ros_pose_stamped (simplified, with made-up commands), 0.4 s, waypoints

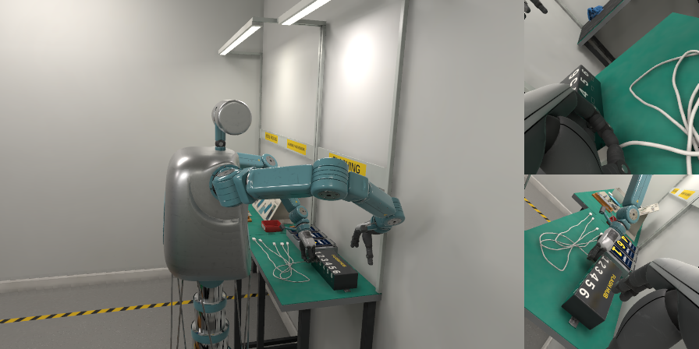R 490 -230 212, 0 12 -99, 1 99 12, 96, tips 15 -12 123, 21 106 124, 4 106 125. L 432 117 23, 0 -14 -99, -18 97 -14, 0, tips 19 -37 106, 19 -51 108, 6 -45 63. Base. Camera -129 -1305 706, 23 95 -19, 97 -23 2
right_pose: {position: {x: 0.4900, y: -0.2305, z: 0.2119}, orientation: {x: 0.005, y: 0.998, z: 0.058, w: 0.002}}
right_gripper: {position: 0.0960}
right_thumb: {thumb_x: 0.0150, thumb_y: -0.0120, thumb_z: 0.1231}
right_index: {index_x: 0.0212, index_y: 0.1056, index_z: 0.1242}
right_middle: {middle_x: 0.0040, middle_y: 0.1063, middle_z: 0.1253}
left_pose: {position: {x: 0.4325, y: 0.1171, z: 0.0229}, orientation: {x: 0.089, y: -0.994, z: 0.070, w: 0.005}}
left_gripper: {position: 0.0000}
left_thumb: {thumb_x: 0.0189, thumb_y: -0.0373, thumb_z: 0.1059}
left_index: {index_x: 0.0194, index_y: -0.0514, index_z: 0.1085}
left_middle: {middle_x: 0.0064, middle_y: -0.0453, middle_z: 0.0626}
base: {forward: 0.0000, left: 0.0000, turn_left: 0.000}

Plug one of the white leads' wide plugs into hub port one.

right_pose: {position: {x: 0.4919, y: -0.2308, z: 0.2110}, orientation: {x: 0.005, y: 0.998, z: 0.058, w: 0.001}}
left_pose: {position: {x: 0.4330, y: 0.1190, z: 0.0249}, orientation: {x: 0.093, y: -0.993, z: 0.067, w: -0.003}}
left_thumb: {thumb_x: 0.0187, thumb_y: -0.0474, thumb_z: 0.1011}
left_index: {index_x: 0.0209, index_y: -0.0417, index_z: 0.1015}
left_middle: {middle_x: 0.0064, middle_y: -0.0444, middle_z: 0.0635}
base: {forward: 0.0001, left: 0.0001, turn_left: 0.000}
